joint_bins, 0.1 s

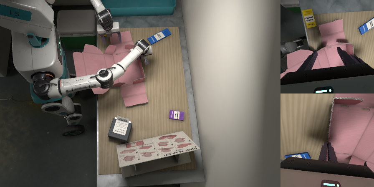R joints 92 3 -104 44 -68 73 128, 602 -6 73, 1 23 -97, -100 0 -1, 6. L joints 125 25 -124 107 -69 64 154, 446 104 152, 11 -1 -99, 99 -9 11, 88. Torso joints 397. Base. Camera 380 -797 1616, 11 33 -94, 98 -20 4

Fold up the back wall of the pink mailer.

128 128 128 128 128 128 128 13 128 128 128 128 128 128 128 175 128 128 128 128
